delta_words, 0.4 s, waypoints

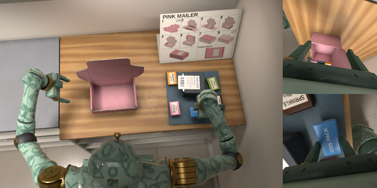R 308 1398 364, 0 100 0, 5 0 -100, 54. L -359 1296 441, 46 89 4, -8 0 100, 100. Base. Camera 2306, 1 95 31, 100 -1 0

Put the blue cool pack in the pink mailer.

R left 29 up 74 away 6 cw 5 close 5 L left 1 near 1 B500500500
